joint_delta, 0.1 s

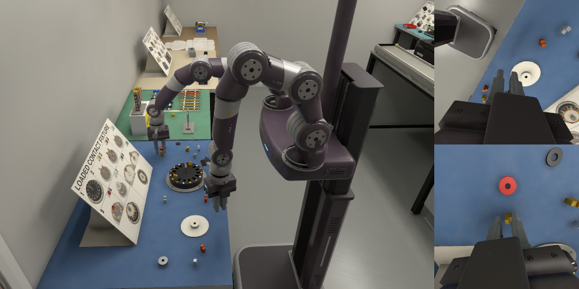R joints 6 71 10 57 0 42 74, 577 -241 35, -1 0 -100, -98 -17 1, 22. L joints 7 18 38 118 2 6 101, 327 219 122, 1 0 -100, 94 34 1, 14. Torso joints 835. Base. Camera 374 963 877, -4 -83 -56, -100 5 0

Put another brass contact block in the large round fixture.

R499500500501500500499478 B500500500
